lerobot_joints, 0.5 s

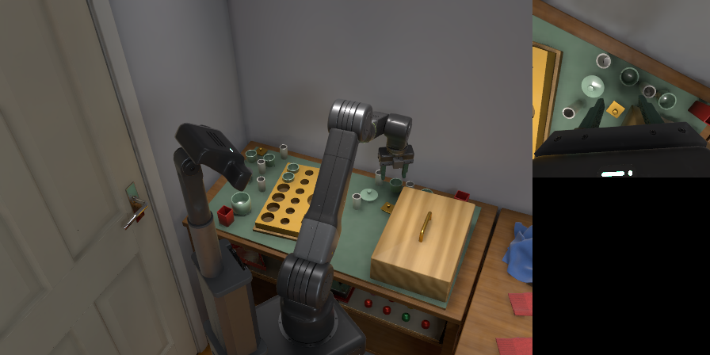R joints -35 58 60 3 57 -29, 625 334 121, 4 9 -100, 89 -46 0, 61. Torso joints 493. Base. Camera -374 -778 1445, 31 68 -66, 87 -49 -9
{"j1.pos": -35.3, "j2.pos": 58.4, "j3.pos": 59.6, "j4.pos": 3.2, "j5.pos": 57.0, "j6.pos": -29.0, "grip.pos": 55, "t1.pos": 492.5, "forward.pos": 0.0, "left.pos": 0.0, "turn_left.pos": 0.0}

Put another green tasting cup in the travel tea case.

{"j1.pos": -26.0, "j2.pos": 64.4, "j3.pos": 50.7, "j4.pos": 4.5, "j5.pos": 59.2, "j6.pos": -36.3, "grip.pos": 55, "t1.pos": 492.5, "forward.pos": 0.2, "left.pos": 0.0, "turn_left.pos": 0.0}
